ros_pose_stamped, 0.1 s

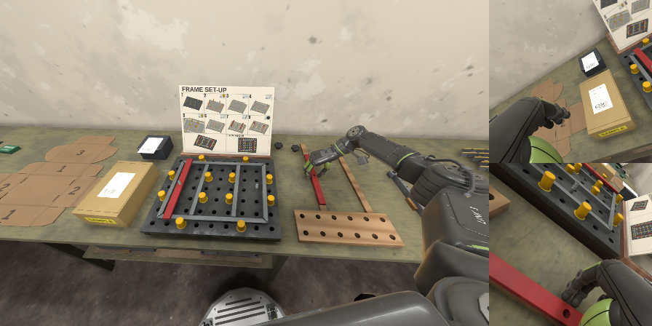R 512 -400 846, -2 2 -100, 22 98 1, 31, tips 15 24 124, 24 70 126, 6 70 125, -10 40 64, -22 39 59. L 303 430 1179, 0 0 -100, -100 0 0, 96, tips 15 12 123, 21 -106 124, 4 -106 125, -13 -107 122, -28 -104 102. Base. Head -10 45. Camera 101 -14 1391, 70 -12 -71, -18 -98 0
right_pose: {position: {x: 0.5118, y: -0.3996, z: 0.8456}, orientation: {x: -0.109, y: -0.994, z: -0.008, w: 0.012}}
right_gripper: {position: 0.0307}
right_thumb: {thumb_x: 0.0146, thumb_y: 0.0240, thumb_z: 0.1238}
right_index: {index_x: 0.0237, index_y: 0.0698, index_z: 0.1256}
right_middle: {middle_x: 0.0064, middle_y: 0.0696, middle_z: 0.1252}
right_ring: {ring_x: -0.0099, ring_y: 0.0403, ring_z: 0.0640}
right_little: {little_x: -0.0215, little_y: 0.0392, little_z: 0.0590}
left_pose: {position: {x: 0.3027, y: 0.4304, z: 1.1789}, orientation: {x: -0.707, y: 0.707, z: 0.001, w: 0.000}}
left_gripper: {position: 0.0960}
left_thumb: {thumb_x: 0.0151, thumb_y: 0.0120, thumb_z: 0.1231}
left_index: {index_x: 0.0211, index_y: -0.1057, index_z: 0.1242}
left_middle: {middle_x: 0.0040, middle_y: -0.1062, middle_z: 0.1253}
left_ring: {ring_x: -0.0125, ring_y: -0.1069, ring_z: 0.1215}
left_little: {little_x: -0.0281, little_y: -0.1044, little_z: 0.1022}
base: {forward: 0.0000, left: 0.0000, turn_left: 0.000}
head: {pan: -0.176, tilt: 0.784}

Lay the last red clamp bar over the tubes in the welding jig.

right_pose: {position: {x: 0.5120, y: -0.4000, z: 0.8446}, orientation: {x: -0.111, y: -0.994, z: -0.005, w: 0.009}}
right_gripper: {position: 0.0309}
right_thumb: {thumb_x: 0.0147, thumb_y: 0.0237, thumb_z: 0.1240}
right_index: {index_x: 0.0238, index_y: 0.0700, index_z: 0.1257}
right_middle: {middle_x: 0.0064, middle_y: 0.0697, middle_z: 0.1252}
right_ring: {ring_x: -0.0099, ring_y: 0.0403, ring_z: 0.0660}
right_little: {little_x: -0.0213, little_y: 0.0386, little_z: 0.0597}
left_pose: {position: {x: 0.3030, y: 0.4302, z: 1.1789}, orientation: {x: -0.707, y: 0.707, z: 0.000, w: 0.000}}
base: {forward: 0.0000, left: 0.0001, turn_left: 0.000}
head: {pan: -0.175, tilt: 0.784}
